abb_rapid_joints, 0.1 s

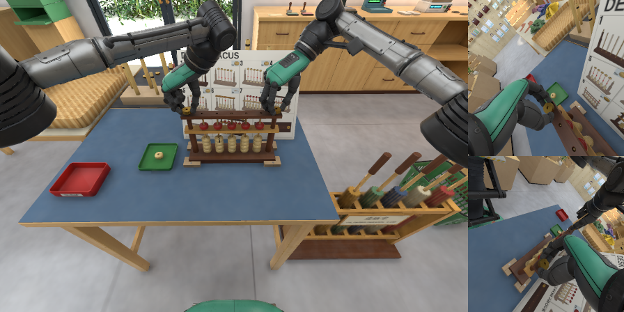R joints 98 23 -75 48 116 -96 -84, 599 -118 191, 2 1 -100, -37 93 0, 18, tips 15 31 124, 24 63 126, 6 64 125, -10 43 56, -22 42 51. L joints 106 17 -92 71 67 -116 128, 596 133 192, 1 -1 -100, -16 -99 1, 18, tips 15 -30 124, 24 -63 125, 6 -63 125, -11 -43 56, -22 -42 51. Torso joints 207. Base. Camera 159 1 474, 67 0 -74, 0 -100 0
T_ROB_R: MoveAbsJ [97.6,23.5,-74.6,47.7,115.8,-95.8,-83.9], vmax, fine, tool0;
T_ROB_R: g_MoveTo 17.7;
T_ROB_R: Set_thumb [15.5,30.5,124.1];
T_ROB_R: Set_index [23.7,62.6,125.7];
T_ROB_R: Set_middle [6.3,63.9,125.4];
T_ROB_R: Set_ring [-10.4,43.1,55.7];
T_ROB_R: Set_little [-22.1,41.6,50.6];
T_ROB_L: MoveAbsJ [106.0,17.4,-91.7,71.3,66.8,-116.1,127.6], vmax, fine, tool0;
T_ROB_L: g_MoveTo 18.2;
T_ROB_L: Set_thumb [15.0,-30.0,124.0];
T_ROB_L: Set_index [23.8,-63.0,124.8];
T_ROB_L: Set_middle [5.7,-63.4,125.2];
T_ROB_L: Set_ring [-10.5,-43.3,55.6];
T_ROB_L: Set_little [-22.1,-41.7,51.1];
Set_torso [207.2];
Set_base [0.0,0.0,0.0];

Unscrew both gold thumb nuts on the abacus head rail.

T_ROB_R: MoveAbsJ [97.4,23.7,-74.5,48.2,115.8,-95.6,-83.8], vmax, fine, tool0;
T_ROB_R: g_MoveTo 3.0;
T_ROB_R: Set_thumb [15.9,45.6,119.0];
T_ROB_R: Set_index [22.5,53.6,122.1];
T_ROB_R: Set_middle [5.9,55.1,122.2];
T_ROB_R: Set_ring [-10.6,43.4,55.6];
T_ROB_R: Set_little [-21.8,41.6,50.5];
T_ROB_L: MoveAbsJ [106.0,17.6,-91.7,71.5,66.9,-116.2,127.7], vmax, fine, tool0;
T_ROB_L: g_MoveTo 3.5;
T_ROB_L: Set_thumb [16.0,-40.1,121.0];
T_ROB_L: Set_index [23.1,-57.9,123.9];
T_ROB_L: Set_middle [6.6,-58.4,123.2];
T_ROB_L: Set_ring [-10.8,-43.7,55.3];
T_ROB_L: Set_little [-21.4,-40.8,51.7];
Set_base [0.0,-0.1,0.0];
